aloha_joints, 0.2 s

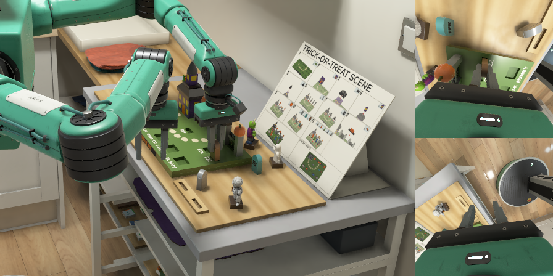R joints 104 59 -96 133 -81 89 -12, 418 -232 981, 1 0 -100, -100 7 -1, 42. L joints 96 14 -107 86 97 -75 -5, 607 2 871, 0 0 -100, -96 -27 0, 13. Torso joints 578. Base. Camera 294 -1576 1709, 16 88 -45, 99 -16 5
[1.684, 0.253, -1.874, 1.504, 1.698, -1.306, -0.079, 0.12, 1.812, 1.023, -1.670, 2.316, -1.414, 1.560, -0.211, 0.38, 0.578, 0.000, 0.000, 0.000]

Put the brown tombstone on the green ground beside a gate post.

[1.677, 0.250, -1.876, 1.500, 1.692, -1.302, -0.079, 0.00, 1.812, 1.024, -1.670, 2.316, -1.414, 1.560, -0.211, 0.38, 0.578, 0.000, 0.000, 0.000]
